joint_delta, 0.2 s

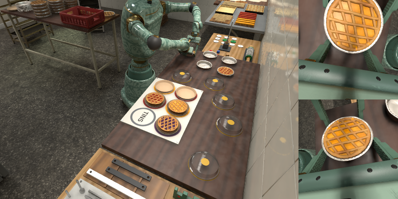R joints 101 40 -107 108 -78 38 -49, 479 -24 27, 1 72 -70, 100 1 2, 110. L joints 102 39 -104 108 -97 57 -41, 479 60 16, 0 -50 -87, -100 -1 0, 80. Torso joints 244. Base. Camera 845 -1464 790, -34 67 -66, 89 45 0

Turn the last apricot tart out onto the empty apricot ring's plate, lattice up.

R511493503504497503516500 L500499500500499499502499 B500500500
